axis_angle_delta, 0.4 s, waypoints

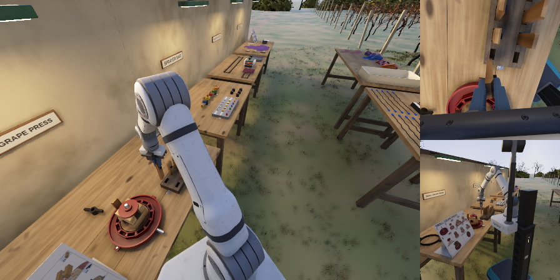R 586 74 207, 0 0 -100, -64 -77 0, 11. Base. Camera -5 107 844, 64 -38 -67, -50 -86 0

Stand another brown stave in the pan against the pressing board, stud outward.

position: -1.7 4.6 2.1; rotation: 0.00 0.00 1.00 35.6; gripper: 0.0
base: 0.0 0.0 0.0
